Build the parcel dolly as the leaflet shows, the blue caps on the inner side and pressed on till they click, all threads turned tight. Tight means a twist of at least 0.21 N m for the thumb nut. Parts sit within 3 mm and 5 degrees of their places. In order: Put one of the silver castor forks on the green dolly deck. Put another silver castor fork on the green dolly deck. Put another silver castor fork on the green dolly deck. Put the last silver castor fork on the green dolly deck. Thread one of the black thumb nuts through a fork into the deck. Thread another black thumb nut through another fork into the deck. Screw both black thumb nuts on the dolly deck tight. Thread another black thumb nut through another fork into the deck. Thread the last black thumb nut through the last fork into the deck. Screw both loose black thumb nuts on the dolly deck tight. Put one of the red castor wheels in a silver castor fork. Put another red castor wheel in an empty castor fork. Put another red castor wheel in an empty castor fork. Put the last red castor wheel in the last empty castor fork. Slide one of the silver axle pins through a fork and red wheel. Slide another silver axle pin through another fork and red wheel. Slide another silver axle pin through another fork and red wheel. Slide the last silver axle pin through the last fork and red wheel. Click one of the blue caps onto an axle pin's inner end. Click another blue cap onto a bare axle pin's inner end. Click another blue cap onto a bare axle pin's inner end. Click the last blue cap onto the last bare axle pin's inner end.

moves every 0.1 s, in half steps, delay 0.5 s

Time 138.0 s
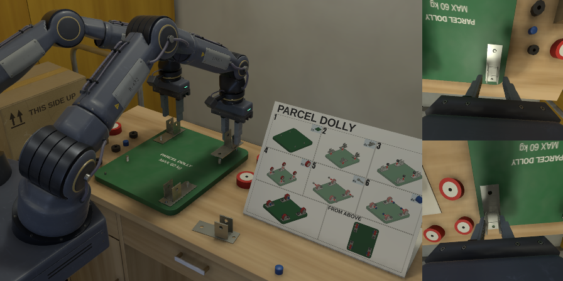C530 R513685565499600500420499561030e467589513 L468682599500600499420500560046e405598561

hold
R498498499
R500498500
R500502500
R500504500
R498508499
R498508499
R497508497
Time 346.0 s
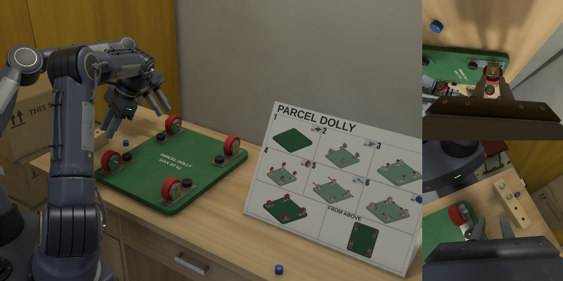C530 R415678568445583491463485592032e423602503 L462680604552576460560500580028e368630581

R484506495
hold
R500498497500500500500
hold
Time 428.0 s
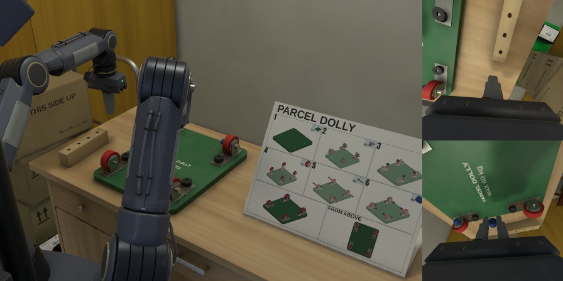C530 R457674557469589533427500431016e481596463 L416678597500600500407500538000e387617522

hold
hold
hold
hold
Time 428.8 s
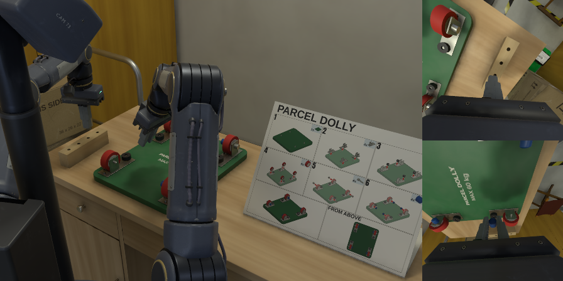C530 R452674547464589527440500420016e491596459 L406679580500600500402500522000e389618503

R473504489 L506492479495508493500
R451516478 L514490460490516484500
R437528470 L524492442486526476500
R439540467 L530498427484534466500
R450546470 L535508418482538462500
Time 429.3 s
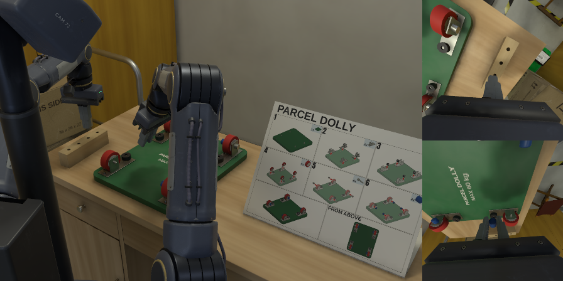C530 R453674547464589527440500420016e491596459 L406678579500600500402500522000e389617502

R471546482 L532520425482534462500
R488540490 L527526437485530465500
R498526496 L520524459490522474500
R501514496 L512516476496512486500
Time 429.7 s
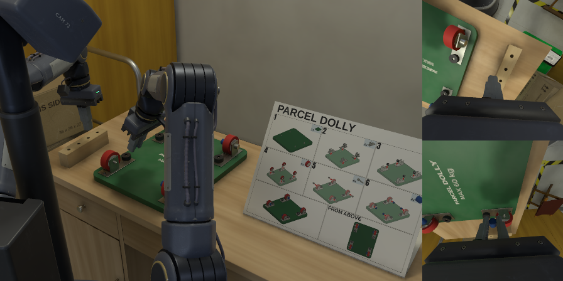C530 R442678543464589527440500420016e486595458 L410677570513599491408515535000e382613499

R503504497 L506508487498506493500
hold
hold
hold
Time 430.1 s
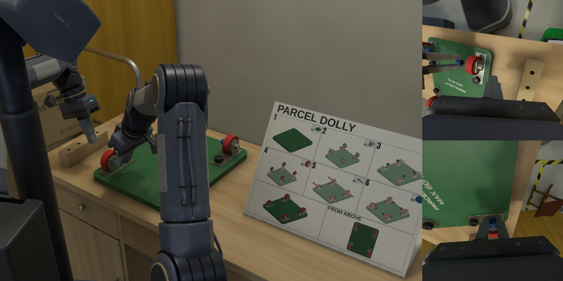C530 R437687540464589527440500420016e484597460 L416681557533591475425541552000e374613497

hold
hold
hold
R500500500 L504506498
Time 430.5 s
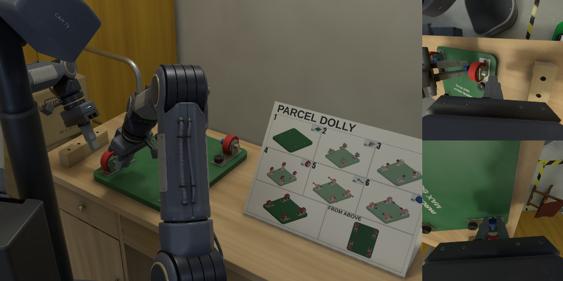C530 R437688540464589527440500420016e484597461 L417683555536589473429545554000e374613497

L507514495
R500500500 L509522492
R500498500 L512524492
R499498502 L513518490
R496500505 L516510487
R491500505 L514502488
R488500506 L512500492
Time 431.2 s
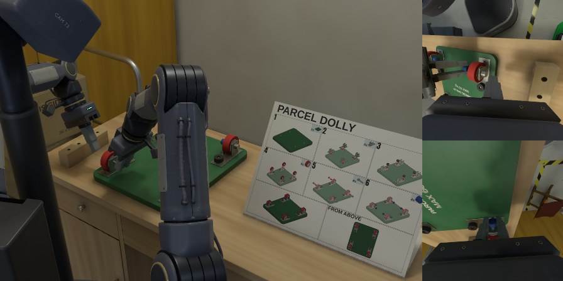C530 R437689540464589527440500420016e484597461 L418685554536589473429545554000e374613498

R489498507 L507498495
R493498505
hold
hold
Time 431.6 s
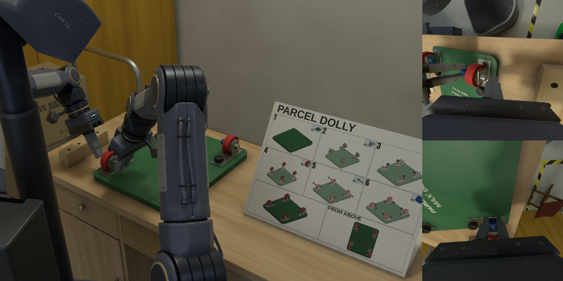C530 R436689541464589527440500420016e483598462 L420689552536589473429545554000e374613498

hold
hold
hold
R497498500 L507498495
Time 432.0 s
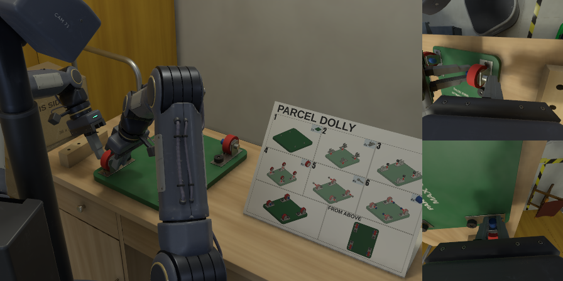C530 R434689542464589527440500420016e482599463 L421689552536589473429545554000e374613497

R496498502 L509498492
R492498504 L513498490
R489498507 L516498487
R485498509 L518498487
R484498510 L520498485
hold
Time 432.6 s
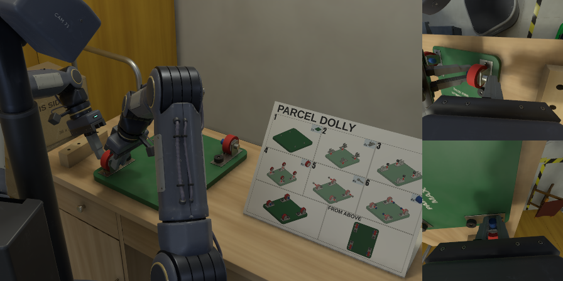C530 R433689543464589527440500420016e482599463 L421689552536589473429545554000e374613497

R487498507 L517498485
R492498504 L512498492
R498498499 L507498495
R501500496 L503498497
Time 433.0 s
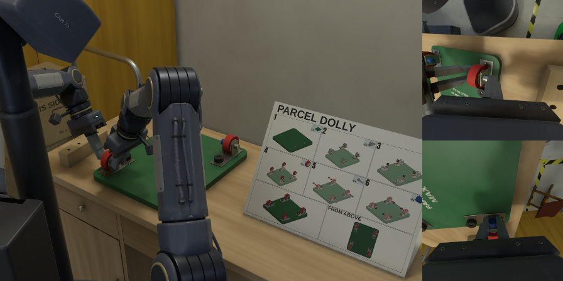C530 R433689543465590526440499420016e481599464 L421689552535590474428543554000e375612497

R503498493 L498498499
R505498494
R505498494500500500500 L500498500
hold
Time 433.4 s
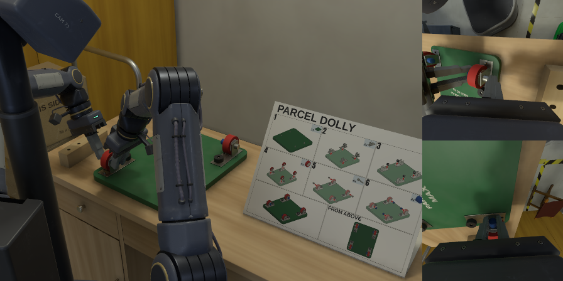C530 R433689543464590526440499420016e481599463 L421689552535590474428544554000e375612497

hold
hold
hold
R503498497498500499514
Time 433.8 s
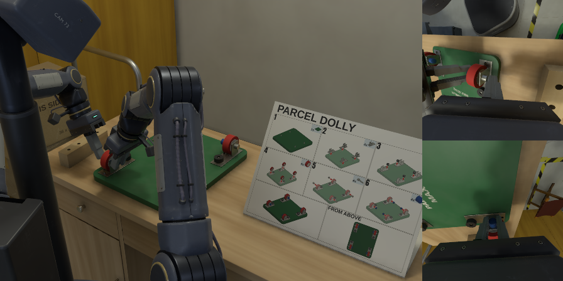C530 R433689543463589528440500420016e482599463 L421689552536589473429545554000e374613497

R501498498
hold
hold
hold
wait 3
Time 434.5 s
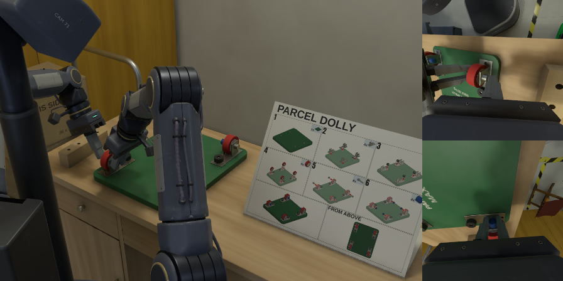C530 R433689543464589527439500421016e481599463 L421689552536589473429545554000e374613498

R503492497 L497490500
R504482495 L490480502
R516466490 L474466510501496506500
R531452484500504500500 L453454516503490512540
R555444473494512501500 L426448522508480522540
R574448465489520501500 L402452524512470530540
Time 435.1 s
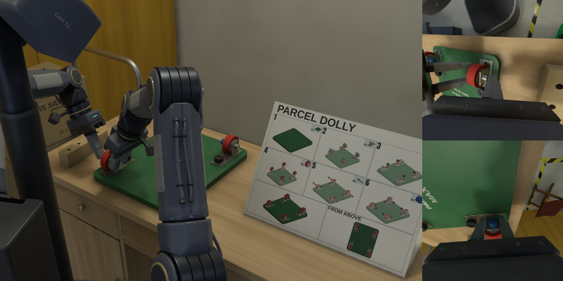C530 R433689543464589527439500420030e481599463 L421689552536589473429545554000e374613498

R596456457482530501500e530472450 L381462527516462538540
R608466451477540500520 L371474530517458542534
R611472448474546497500 L383492527517462537500
R613478449474548497500 L403504522516468528500
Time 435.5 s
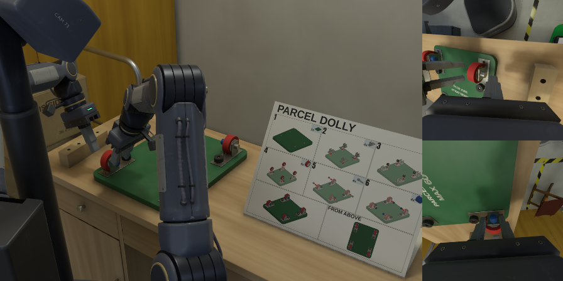C530 R438681541464589528438499422030e485594457 L413681555532591475424541551000e373610495

R618480449475550496500 L429512515512478520500
R617482447477550494500 L459510506507490511500
R617484447477552494500 L483506502503496505500
R617486447479552494500
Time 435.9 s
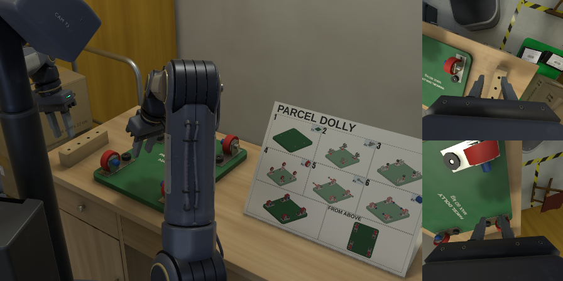C530 R457673532470592523421490439033e492589446 L389674561512599492406513531050e372605489

R617490447481552492500 L501498498
R617490447482552491500
R618492449483552489500e511500480
R619496447483552489500e510500485
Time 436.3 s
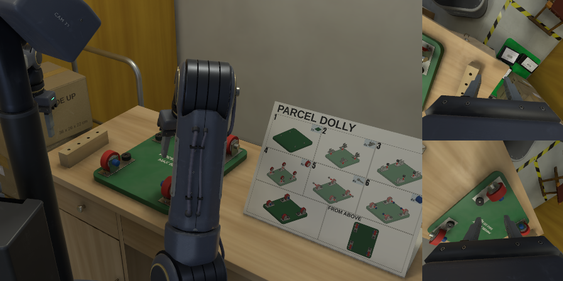C530 R481669521479597516405484473050e498587437 L376677564500600500402500518050e371604487

R617500447486550489500e510500490
R613504449488546490500 L501498498
R600512455492534491500
R584518462495522493500
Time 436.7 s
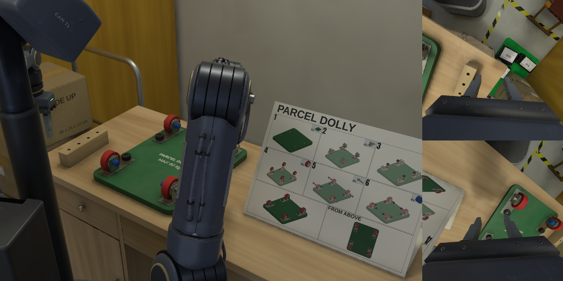C530 R505667511489599509401488511050e503586430 L376677564500600500402500518050e371604487

R557516474498512496500
R534512484
R515508491
hold
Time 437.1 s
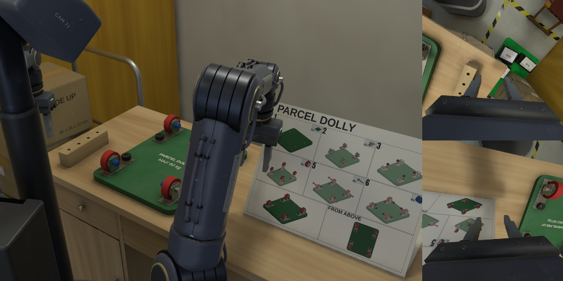C530 R528667500497600501411497545050e505586428 L376677564500600500402500518050e371604487

hold
R498498499
hold
hold
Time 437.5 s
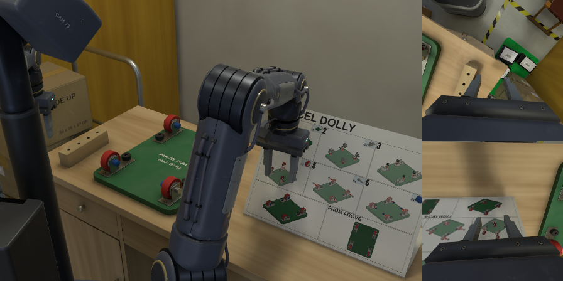C530 R539671496500600500414500551050e507586429 L376677564500600500402500518050e371604487

R498498499
R497498500
hold
hold
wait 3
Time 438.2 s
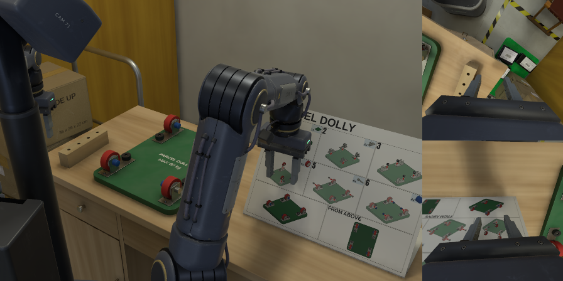C530 R539671496500600500414500551050e507586429 L376677564500600500402500518050e371604487

hold
hold
hold
hold
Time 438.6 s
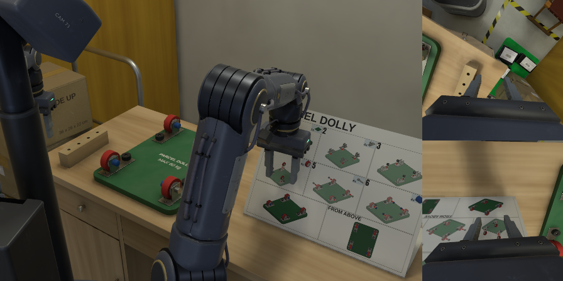C530 R539671496500600500414500551050e507586429 L376677564500600500402500518050e371604487

hold
hold
hold
hold
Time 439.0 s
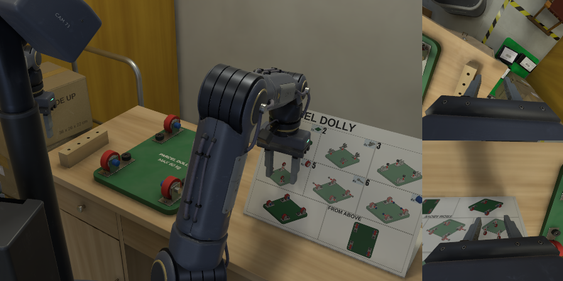C530 R539671496500600500414500551050e507586429 L376677564500600500402500518050e371604487

hold
hold
hold
hold
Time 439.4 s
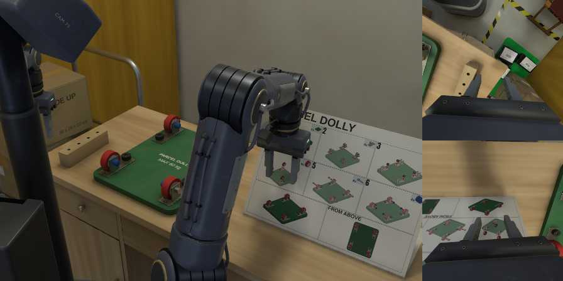C530 R539671496500600500414500551050e507586429 L376677564500600500402500518050e371604487

done
